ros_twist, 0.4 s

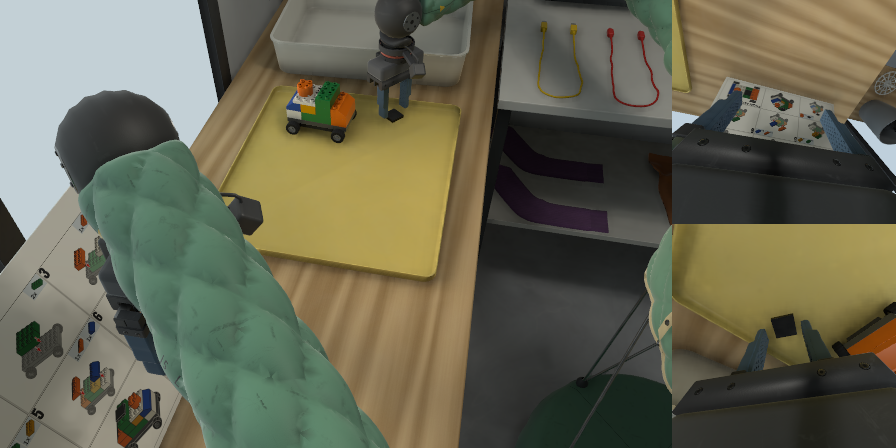R 645 -420 30, 0 0 -100, 66 75 0, 47. L 774 321 288, 0 0 -100, 0 100 0, 110. Camera 539 631 780, 15 -67 -73, -98 -20 -3

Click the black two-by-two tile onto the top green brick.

right_twist: {linear: {x: -0.001, y: 0.000, z: -0.026}, angular: {x: 0.00, y: 0.00, z: -0.01}}
right_gripper: {position: 0.047}
left_twist: {linear: {x: 0.001, y: -0.001, z: 0.000}, angular: {x: 0.00, y: 0.00, z: 0.00}}
left_gripper: {position: 0.110}
